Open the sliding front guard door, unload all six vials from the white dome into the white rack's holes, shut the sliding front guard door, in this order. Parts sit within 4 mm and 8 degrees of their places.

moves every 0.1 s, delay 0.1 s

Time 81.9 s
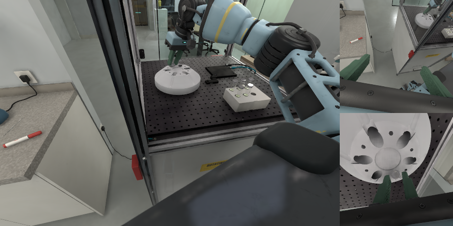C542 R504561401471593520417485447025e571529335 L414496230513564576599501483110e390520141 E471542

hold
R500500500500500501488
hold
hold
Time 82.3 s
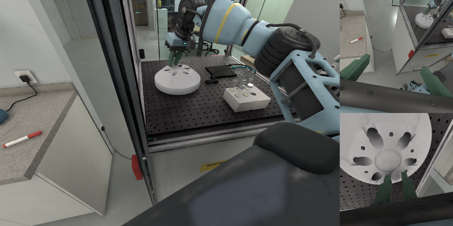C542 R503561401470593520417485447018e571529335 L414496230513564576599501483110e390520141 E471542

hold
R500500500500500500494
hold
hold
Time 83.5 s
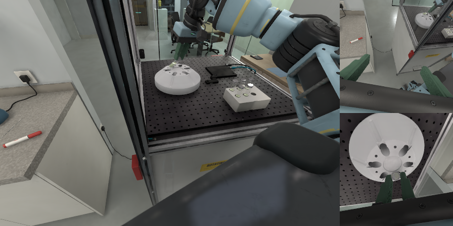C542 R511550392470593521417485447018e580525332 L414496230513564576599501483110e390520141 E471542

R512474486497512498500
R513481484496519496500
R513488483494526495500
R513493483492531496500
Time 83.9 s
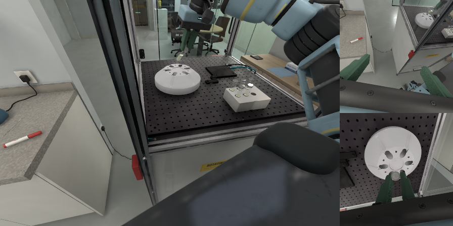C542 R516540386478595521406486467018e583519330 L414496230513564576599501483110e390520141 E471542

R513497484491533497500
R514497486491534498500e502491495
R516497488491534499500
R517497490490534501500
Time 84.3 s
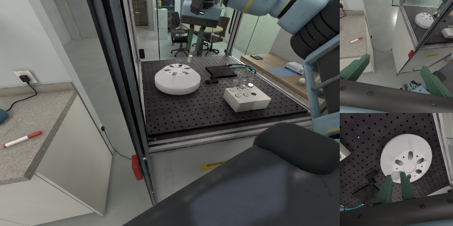C542 R522538379491598516402489518018e583515328 L414495229513564576599501483110e390519141 E471542

R518497492490534502500
R520497493491534503500
R522498493492534504500
R524498493493534505500
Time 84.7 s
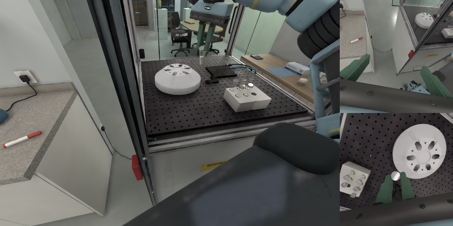C542 R531537375493600505425491566018e586515326 L414495229513564576599501483110e390519141 E471542

R525498493493534506500e524504490
R527498492494534507500
R529498492495533508500
R530500492496533509500
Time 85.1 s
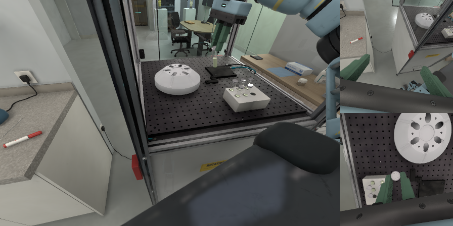C542 R542536372484599501468494594018e596517323 L414496230513564576599501483110e389520141 E471542

R531499490497534509500
R533499488498534509500
R533499487500534509500
R534499486501534510500
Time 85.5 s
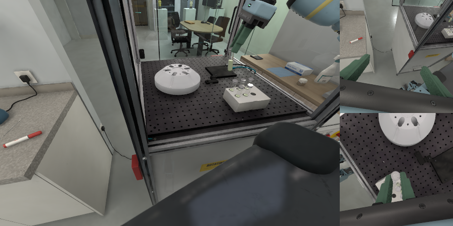C542 R556536368472596508519497598018e611524315 L414496230513564576599501483110e389520141 E471542

R534500484502533510500
R534501483503532508500
R534503481503528507500
R532505480503522505500
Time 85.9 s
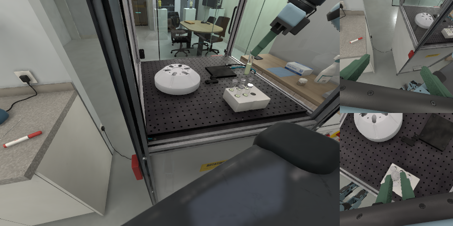C542 R571536360467591527563499577018e625537304 L414496230513564576599501483110e389520141 E471542

R525506485502513502500
R516504490500505501500
R508502496
R502501499500500500500
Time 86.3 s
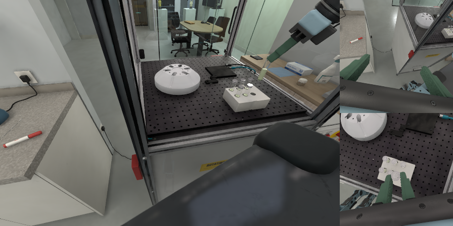C542 R580539354469589534575501566018e631546296 L414496230513564576599501483110e389520141 E471542

hold
hold
R500505500
R500512500
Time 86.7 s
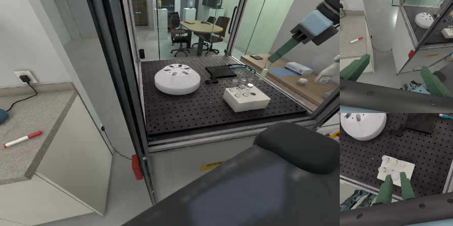C542 R581539354469588535575501566018e631547295 L414496230513564576599501483110e389520141 E471542

R500521500
R500527500
R500525499
R501519499
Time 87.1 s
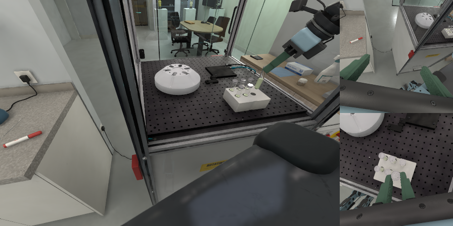C542 R581548354469589535575501566018e633551292 L414496230513564576599501483110e389520141 E471542

R500515500
R500514500
R500516500
R501518500
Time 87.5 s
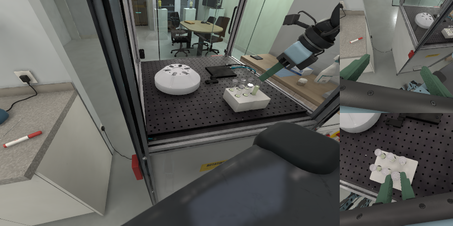C542 R581555354469589535575500566018e634554288 L414496230513564576599501483110e390520141 E471542

R500516500
R500513499
R500508500
R500505500
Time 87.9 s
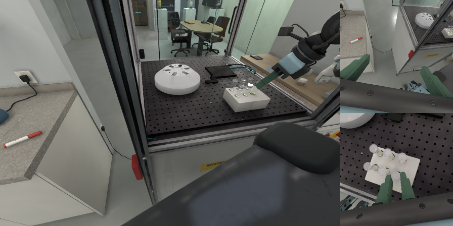C542 R581562354469589535575500566018e635557285 L414496230513564576599501483110e389520141 E471542

hold
hold
hold
R500500500500500500510
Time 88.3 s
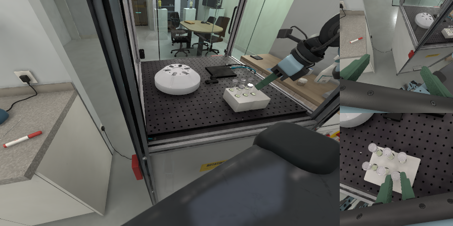C542 R581563354469589535575500566018e636557284 L414496230513564576599501483110e389520141 E471542

R500500500500500500507
hold
hold
hold
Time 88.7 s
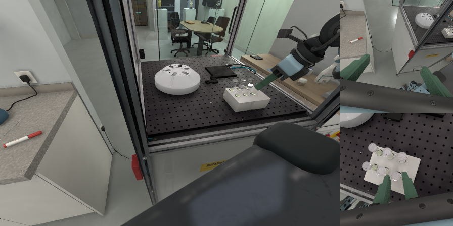C542 R581563354469589535575500566025e636557284 L414496230513564576599501483110e389520141 E471542

hold
R500497500
R501491500
R501483498500500500503
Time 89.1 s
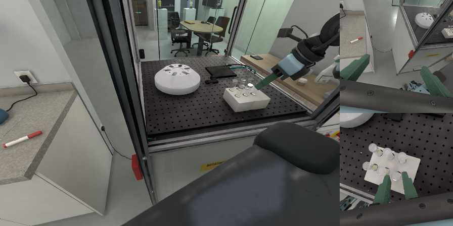C542 R581562354469589535575500566025e636557284 L414496230513564576599501483110e389520141 E471542

R502474495
R502471488500500500507
R504475479
R504482476500500500503
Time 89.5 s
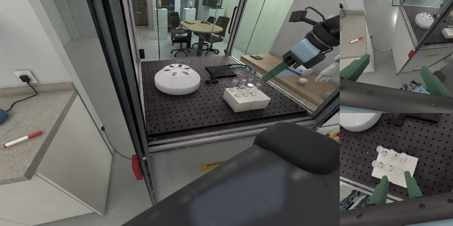C542 R582551350469588535575500566035e635554287 L414496230513564576599501483110e390520141 E471542

R503488481
R502494489
R501498496
hold
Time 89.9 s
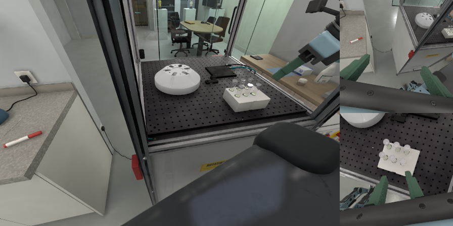C542 R583547343469588535575500566038e635555286 L414496230513564576599501483110e389520141 E471542

hold
hold
B499500497
B495502488
B491503474
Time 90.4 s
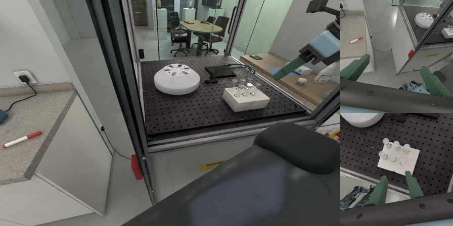C542 R583547343469589535575501566038e635554286 L414496230513564576599501483110e390520141 E471542

B487505461
B483507450
B480508441
B477509434
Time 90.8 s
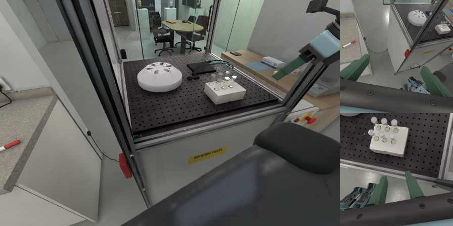C542 R583547343469589535575501566038e633554290 L414496230513564576599501483110e391520139 E471542

B476510429
B475511425
R499499499 B475511426
B476510428
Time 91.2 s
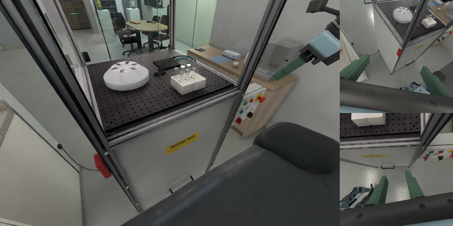C542 R583547343469588535575501566038e633555291 L414496230513564576599501483110e391520139 E471542

B478509433
B480508440
B483507450
B486506461
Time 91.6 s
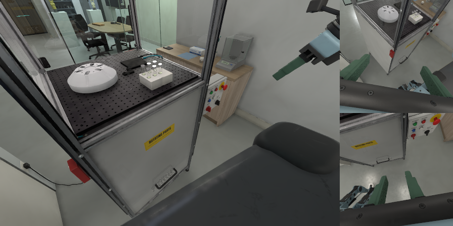C542 R583546343469588535575501566038e634555290 L414496230513564576599501483110e391520140 E471542

B491504473
B496502486
hold
hold
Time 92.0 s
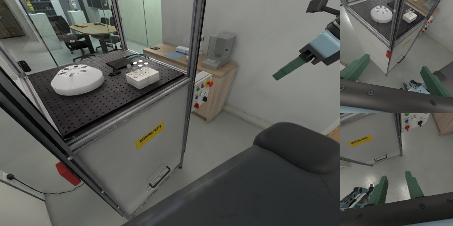C542 R583546343469588535575500566038e635555286 L414496230513564576599501483110e390520142 E471542

hold
hold
hold
hold
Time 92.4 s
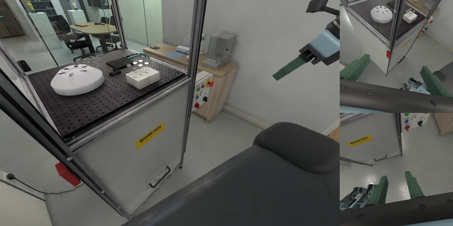C542 R583546343469588535575500566038e635554286 L414496230513564576599501483110e389520141 E471542

hold
R495504501499501501500
R488508502498502501500
R478515504497503502500
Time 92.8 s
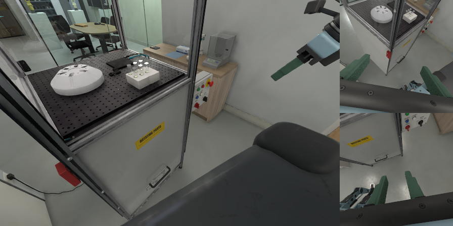C542 R581548344469589534576502565038e635554286 L414496230513564576599501483110e389520141 E471542

R467522507496504504500
R455530509494506505500
R447537510492507506500
R444543510491508507500
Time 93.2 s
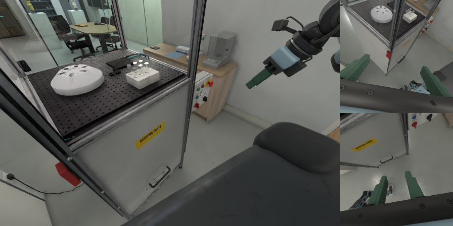C542 R565558347466589530580511559038e634552289 L414496230513564576599501483110e389520141 E471542

R445547509491509508500
R448550508490510509500
R450553507490510509500
R454556506489510509500
